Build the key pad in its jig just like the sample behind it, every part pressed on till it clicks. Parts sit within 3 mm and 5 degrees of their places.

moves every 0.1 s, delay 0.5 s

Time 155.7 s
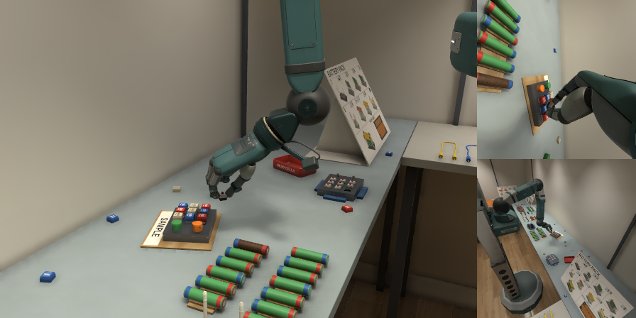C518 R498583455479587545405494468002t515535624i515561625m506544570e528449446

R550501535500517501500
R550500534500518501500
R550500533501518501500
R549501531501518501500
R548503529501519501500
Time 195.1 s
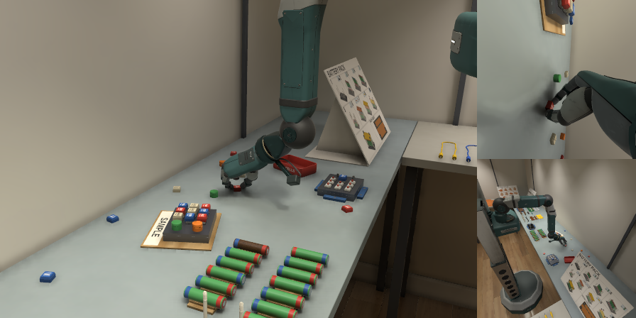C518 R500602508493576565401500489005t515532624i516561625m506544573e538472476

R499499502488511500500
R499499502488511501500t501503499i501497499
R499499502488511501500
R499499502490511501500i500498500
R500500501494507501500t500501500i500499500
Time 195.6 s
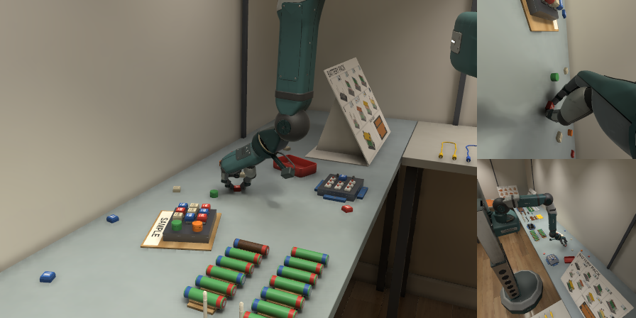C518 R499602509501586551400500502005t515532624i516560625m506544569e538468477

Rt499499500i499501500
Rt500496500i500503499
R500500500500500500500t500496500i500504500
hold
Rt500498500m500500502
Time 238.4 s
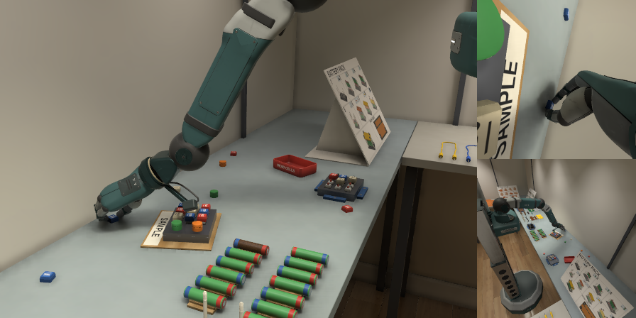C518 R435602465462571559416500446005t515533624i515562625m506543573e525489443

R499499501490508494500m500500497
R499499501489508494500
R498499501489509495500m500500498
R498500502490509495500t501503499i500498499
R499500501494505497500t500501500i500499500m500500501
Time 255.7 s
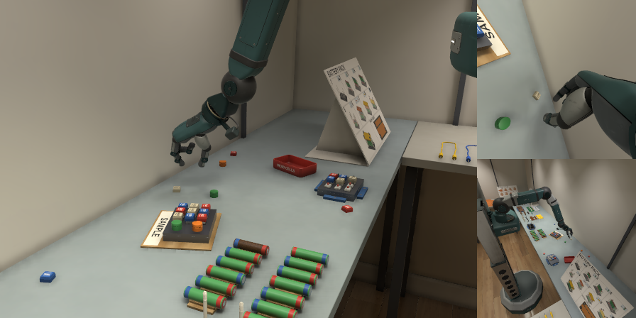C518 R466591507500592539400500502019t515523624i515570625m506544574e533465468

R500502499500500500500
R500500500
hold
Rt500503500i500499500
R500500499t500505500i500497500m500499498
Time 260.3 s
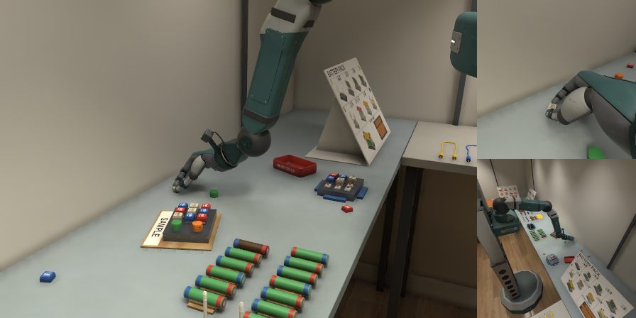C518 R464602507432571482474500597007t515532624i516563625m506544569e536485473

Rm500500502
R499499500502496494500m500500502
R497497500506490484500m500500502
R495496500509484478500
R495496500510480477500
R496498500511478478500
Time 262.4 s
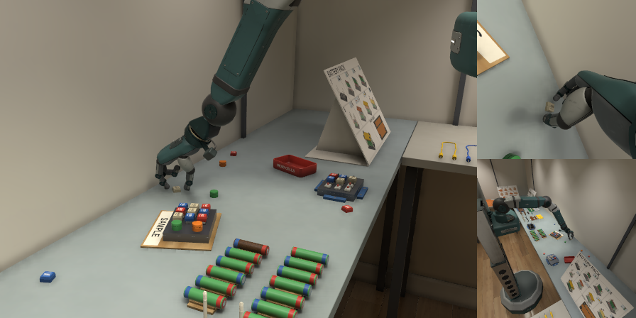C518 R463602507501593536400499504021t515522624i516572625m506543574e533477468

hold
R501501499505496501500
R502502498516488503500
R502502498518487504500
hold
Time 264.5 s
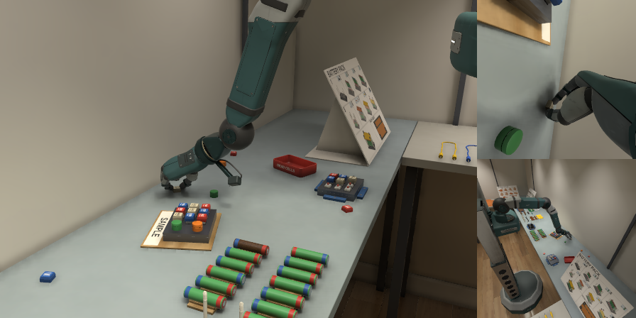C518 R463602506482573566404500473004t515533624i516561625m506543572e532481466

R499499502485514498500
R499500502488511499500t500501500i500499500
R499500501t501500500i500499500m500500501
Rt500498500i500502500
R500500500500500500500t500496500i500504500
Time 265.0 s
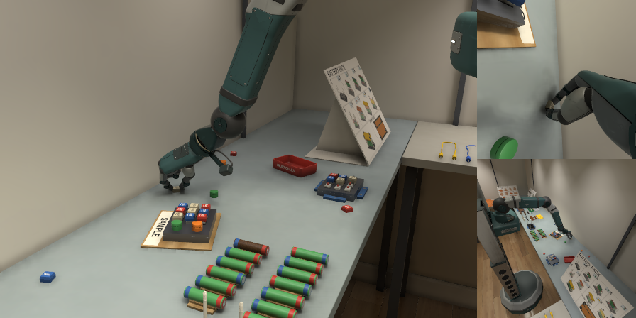C518 R463602506495587549400500490004t514533624i515561625m506544569e532478467

hold
Rt501496500
Rm500500502
Ri500501500
Rt500499500m500500502
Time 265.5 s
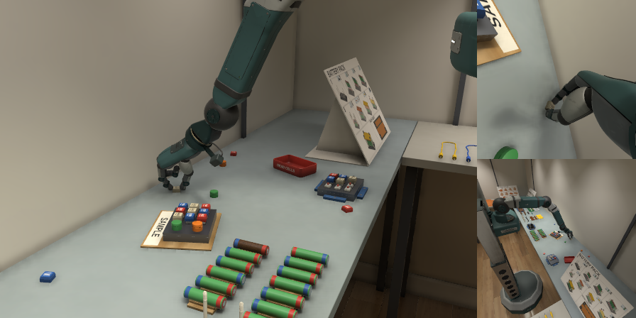C518 R463602506500592539400500500007t514531624i516563625m506544569e532477468

R500499500m500500502
Rm500500502
Rm500500502
hold
hold
R500500500499501500500
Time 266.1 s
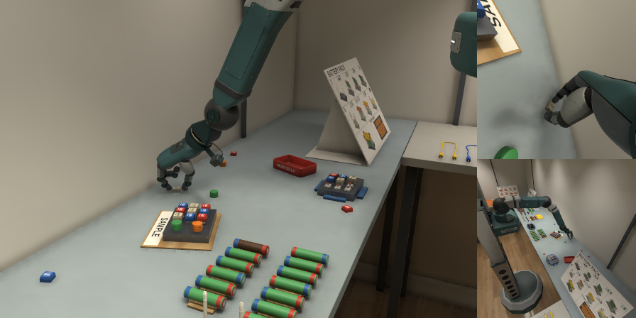C518 R463602506500592539400500500012t515527624i516566625m506543572e532477468

R500500500498503500500t500505500i500496500
R500500500498502500500
Ri500496500
Rt500504500i500496500
Rt500504500i500496500
Rt500501499i500498499m500500499
Rt500501499m500500498
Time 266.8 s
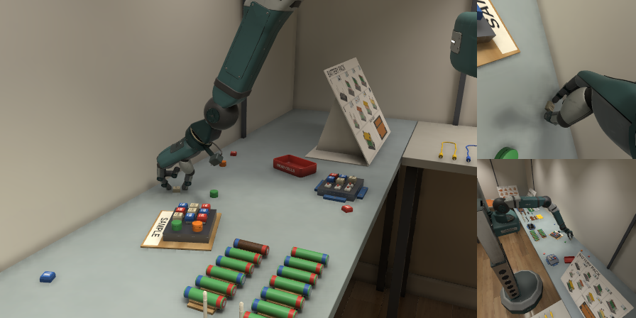C518 R463602506501593537400500503009t515529624i516564625m507543574e532477468

R500501500t500503499i500497499
Rm500500498
R500490500
R503478500
R515467500500501500500
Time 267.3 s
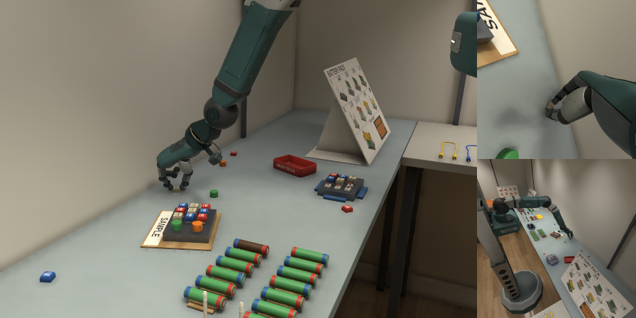C518 R463602506501593537400500503005t515532624i516561625m507543573e532477468

R531463499500503500500
R549470498500504500500
R562481498500505500500
R568491498500506499500
R570497498500507499500
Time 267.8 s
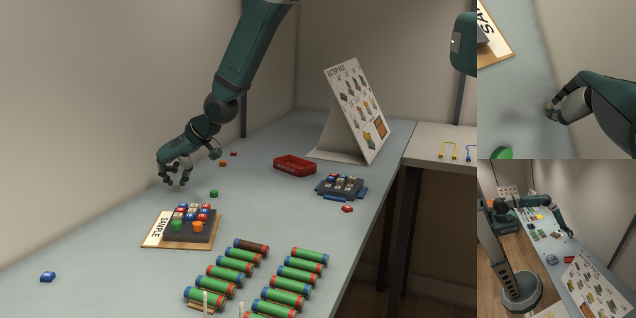C518 R464596506501593537400500503004t515533624i515561625m507544571e533468468

R570500499500507499500
R570501499501508499500
R570501499501509499500
R569500499500510499500
R567500499500511499500
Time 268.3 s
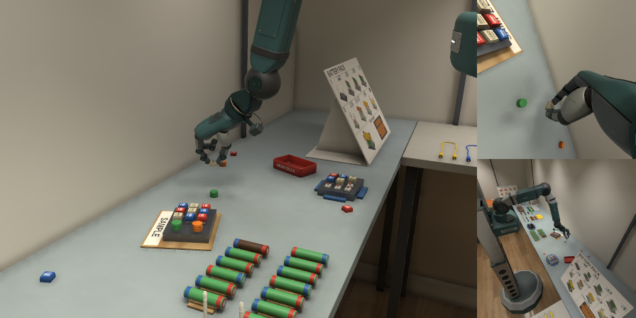C518 R497584504504593537401499513004t515533624i515561625m507544571e540448473

R565501499501511500500
R560503500501511500500
R552507500500511499500
R541512500500509499500
R530517500500507499500
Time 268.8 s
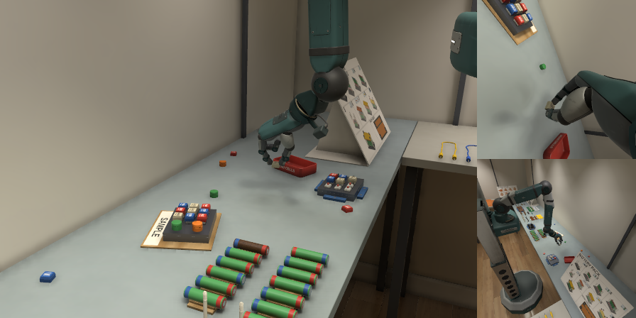C518 R530584502510592537404500527004t515533624i515561625m507544571e549446484

R518518501
R508515501501502500500
R503509501
R501503501500500500500
R500500500
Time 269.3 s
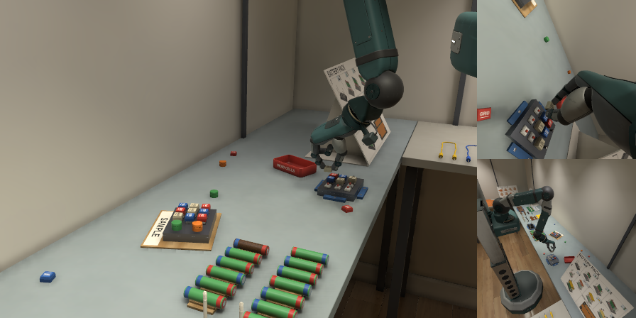C518 R558589501518592534411500546004t515533624i515561625m507544571e559455496

hold
R500500500
R500502500500501501500
R500504500500502502500
R500505500
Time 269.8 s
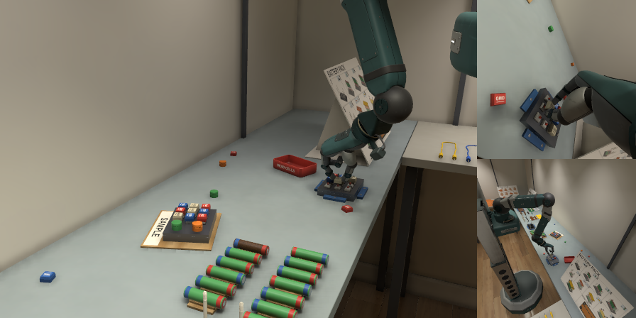C518 R560593501518592535412500547004t515533624i515561625m507544571e560460498

R500504500
R500503500
Rt500502500i500498500m500500499
Rt500501500i500499500
Rt500499500i500501500m500500501
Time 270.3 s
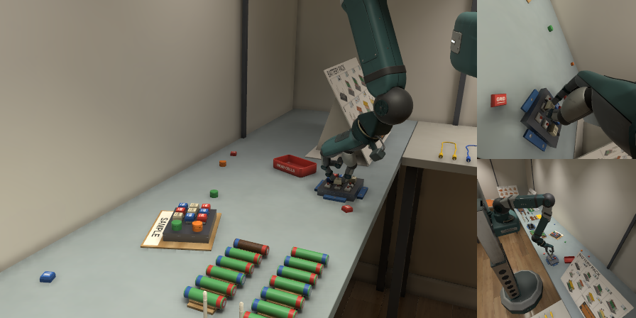C518 R560594501517592534413498549004t515533624i515561625m507544571e560462498

Rt500497500i500503500m500500501
Rt500497500i500504500
hold
Rt500498500m500500501
Rm500500502
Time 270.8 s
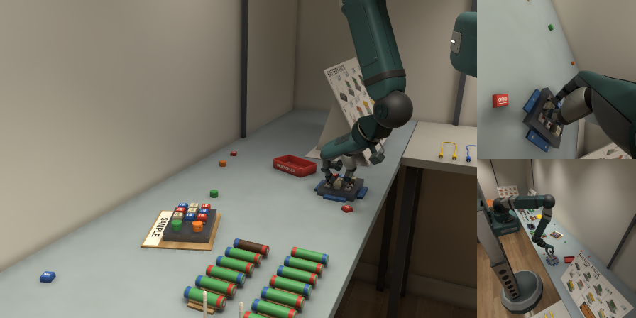C518 R560595501517592534413498549005t515532624i515561626m507544570e560463498

hold
R500499500
R500498500t501499500i500501500
R500493500500502502500m500500501
R499488501499505504500t500499500
R497490505497511509500
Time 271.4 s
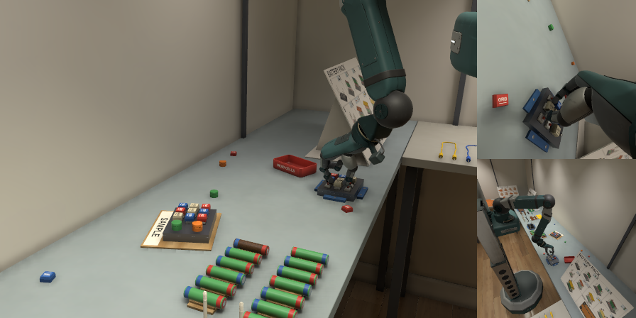C518 R560595501517592534413498549011t515529624i515565626m507544573e560463498

R496495508495516514500
R496499509495516515500
R496501508496514513500
R497501504498508508500
hold
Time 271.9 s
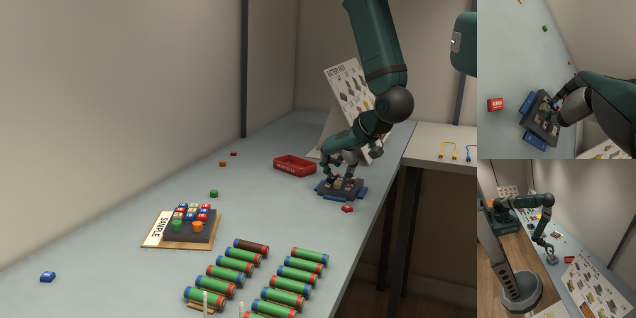C518 R559592502513594531417493556012t515528624i515566626m507544574e561460498

R500500500
hold
hold
R500503501
R500505501
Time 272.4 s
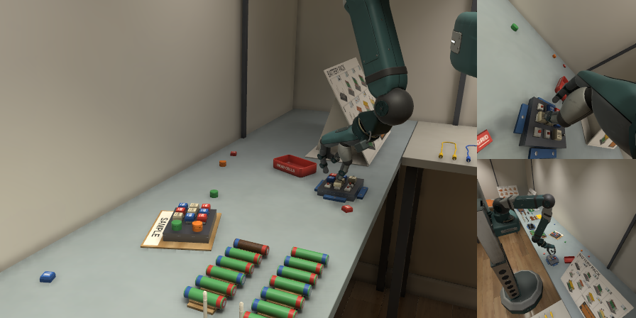C518 R557592505501597524432483572012t515528624i515566626m507544574e562462499

R500506500
R500507500
R500509501
R499511502t501497501
R499513502
R499514502t502494502
Rt503490503
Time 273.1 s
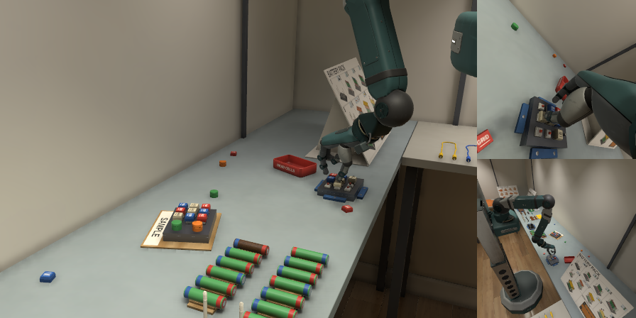C518 R557593505501597524432483572011t515529624i515566626m507544574e562463499

R499510501t503486505
R499501500t504483505
R499493500t504480506
R500494499t504480504
Rt503486502
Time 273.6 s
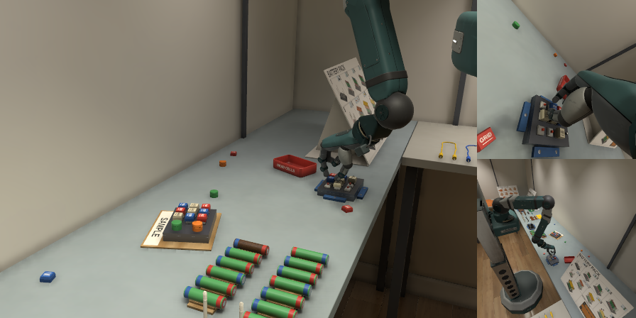C518 R557594505501597524432483572003t513537621i515566626m507544574e562464500

Rt502493500
Rt499505499
Rt497510498
Rt497510498
R499495502t499502499i500504500
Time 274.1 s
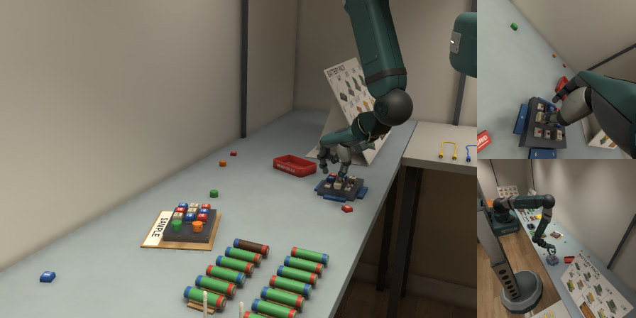C518 R557592505501597524432483572020t517520626i515566626m507544574e562462499

R496486505501498499500
R488481514502496498500
R478483526503494496500
R470488536505492495500
R465495541506491494500
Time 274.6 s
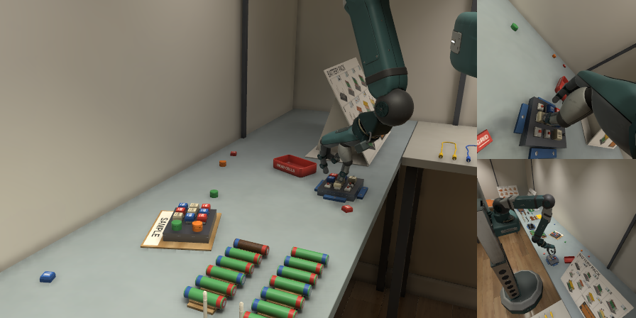C518 R557592505501597524432483571015t515525625i515566626m507544574e562461499

R463499543507490494500
R463500543508489493500
R463500542509489493500
R463500541509489493500
R464500541509489493500
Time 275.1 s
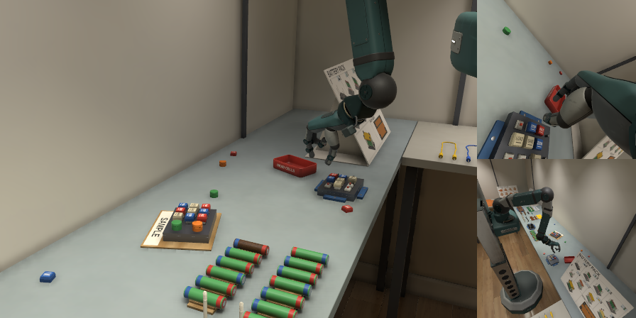C518 R545584520505595532423484561019t515523625i516570626m507544574e562450496

R464501541509489492500
R464501542509490492500
R463501542509490493500
R463504542509491493500
R463508541508491494500
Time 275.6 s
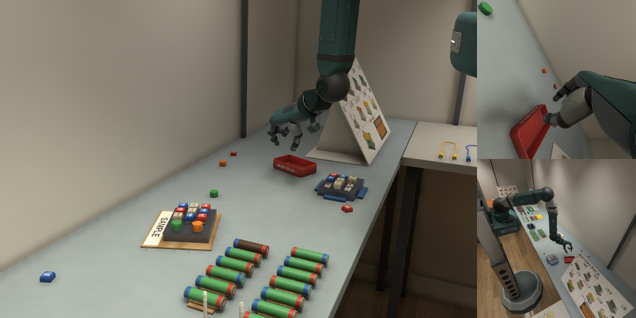C518 R527584542509588546411487544019t515523625i516570626m507544574e559454495

R467514537507493495500
R471521532506494496500
R480527523505495497500
R489530512504497498500
R495528504502498499500
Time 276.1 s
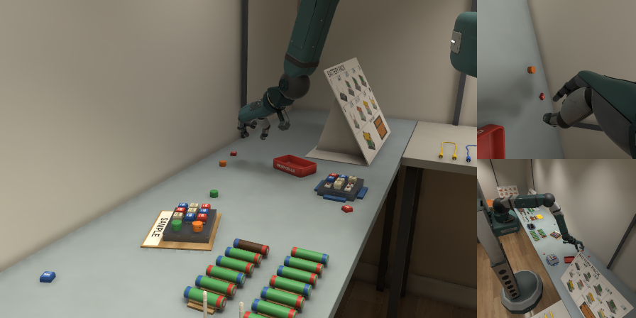C518 R508585566512578561403495525019t515523625i516570626m507544574e556468496

R498522500501499500500
R499514499
hold
R500501499
hold
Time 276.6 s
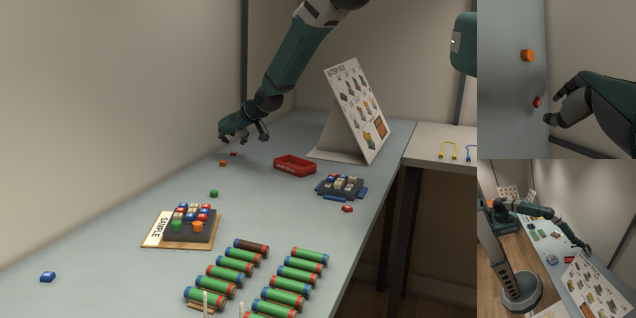C518 R497599580512571569401500516019t515523625i516570626m507544574e557494493

hold
R500491500499501501500
R500483500498503503500
R500484502493509509500
R501492502487515515500
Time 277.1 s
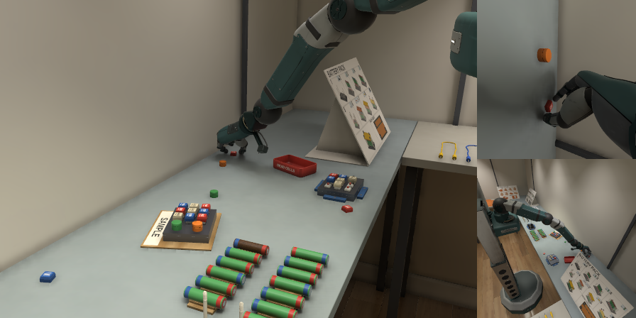C518 R497602579511571569401500516019t515523625i516570626m507544574e558499492

R501495503485518518500
R501496503485519519500
R501496503485519519500
R502497503485519519500
R502497502485519519500
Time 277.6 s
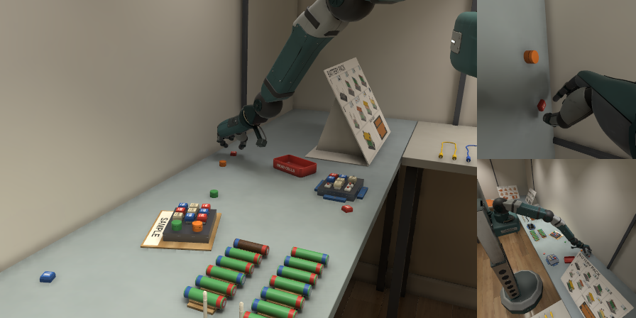C518 R497597579510577563404492525019t515523625i516570626m507544574e557492494

R502497502485519519500
R503499502485519519500
R503501502486519519500
R503502502486519519500
R503502502486519520500
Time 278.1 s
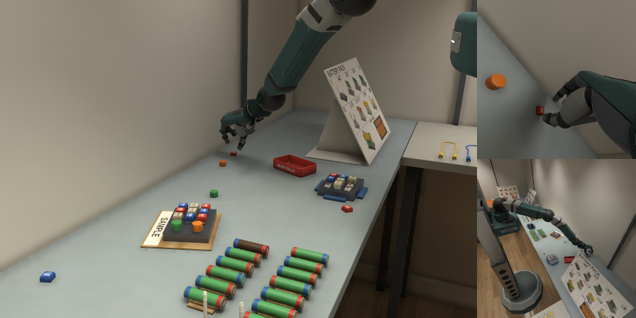C518 R497596580494594534429472564019t515523625i516570626m507544574e559490496

R503502501486519520500
R504503501486519520500
R504504501486519519500
R503504500486518519500
R503507500487517517500
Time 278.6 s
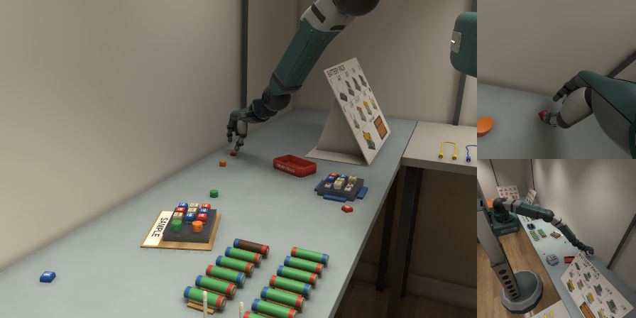C518 R497596580468594515467474591019t515523625i516570626m507544574e561491497

R502510500490514514500
R501512501495508509500
R501513500
R501508500
R500502500500500500500
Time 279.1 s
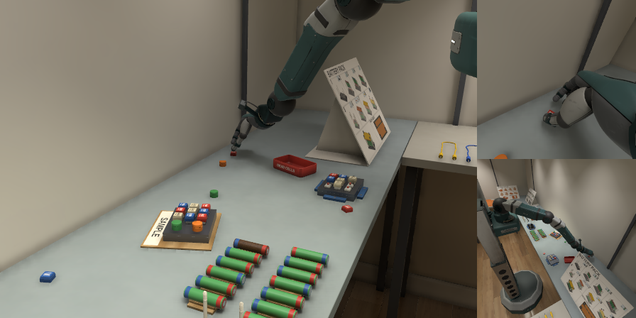C518 R498598580441580508506495600019t515523625i516570626m507544574e562494497

hold
hold
R500490500500499499500
R500482500502497497500
R499484500507491491500
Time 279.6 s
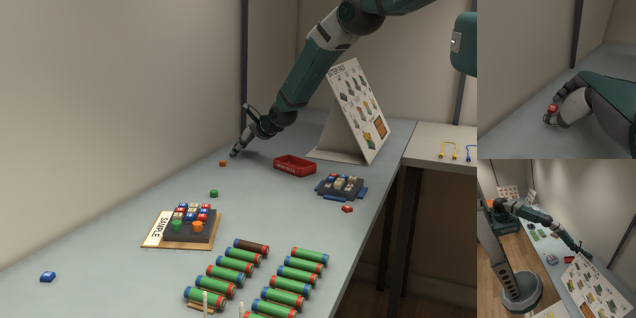C518 R498602580435575509514500599019t515523625i516570626m507544574e564501496

R498492500511485484500
R496496500513482481500
R496496499514481480500
R497497498514481480500
R497497498514481480500
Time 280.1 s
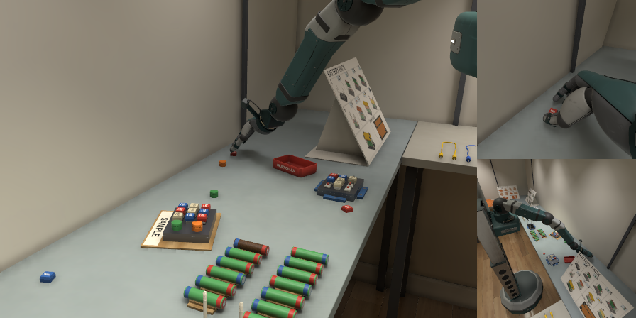C518 R498597580439579509508495600019t515523625i516570626m507544574e562494497

R497497499514481480500
R497498499514481480500
R497499498515481481500
R497500497515481481500
R497502497515481481500
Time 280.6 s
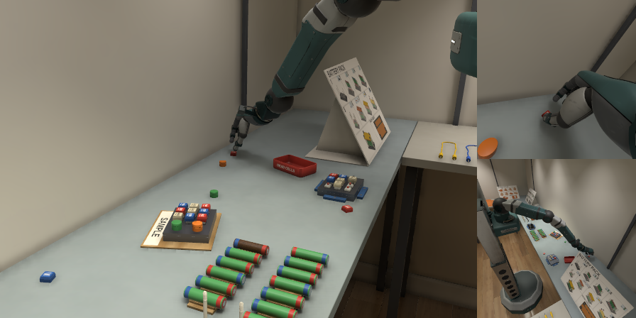C518 R498596580468594515467474591019t515523625i516570626m507544574e561491497

R497503497515481481500
R498503497515481481500
R499503497515481481500
R499503497515481481500
R499504497515482481500
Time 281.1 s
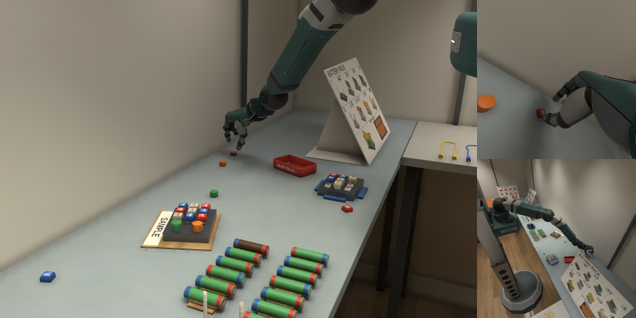C518 R497595580494594535429472564019t515523625i516570626m507544574e559490496

R499507498514484483500
R500510498511487486500
R500513499506492492500
R500513500
R500508500
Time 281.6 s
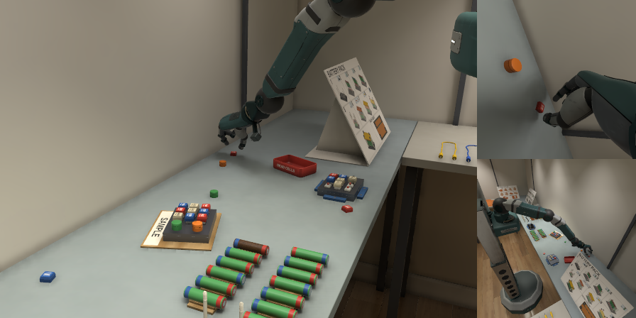C518 R497597579509579560405489529019t515523625i516570626m507544574e557492494

hold
R500500500
R500500500500500500500
R500499500
R500491500500501501500
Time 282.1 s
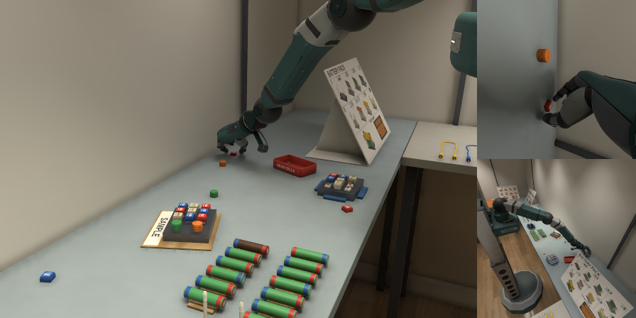C518 R497602579511571569401500516019t515523625i516570626m507544574e558499492

R500483500498502503500
R500484501493509509500
R501491502487515515500
R501496503484518518500
R501497503484519519500
R501496503485519519500
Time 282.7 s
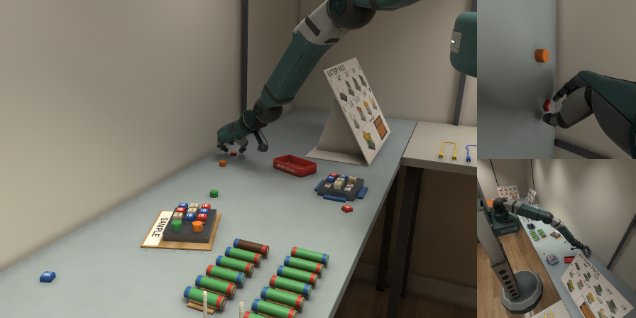C518 R497598579511573567402497519019t515523625i516570626m507544574e557494493

R502496503485519519500
R502497503485519519500
R502498502486519519500
R503499502486519519500
R503500502486519519500
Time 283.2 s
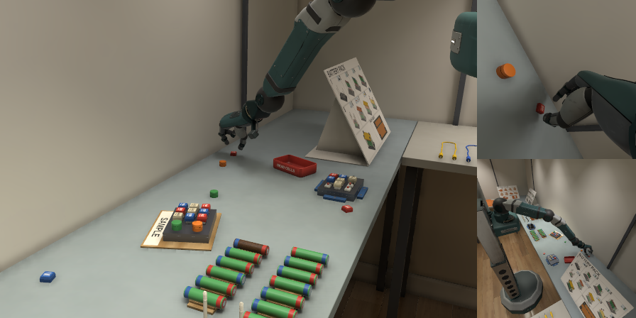C518 R497596580502590544417477550019t515523625i516570626m507544574e558491495

R503501502485519520500
R503502502485519520500
R503503501486519520500
R503503501486519519500
R504503501486519519500
